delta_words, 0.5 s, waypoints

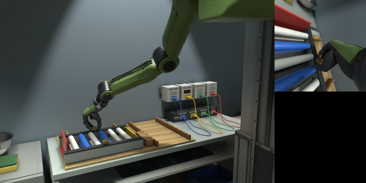R -214 360 1056, 13 95 29, -92 0 40, 29, tips 15 24 124, 23 68 125, 6 69 125, -10 40 66. Base. Camera 437, 0 18 98, 100 3 0

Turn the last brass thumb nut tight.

R right 1 down 2 tipaway 0 close 9t500505500i500496500m500496500r500500500 B500500500
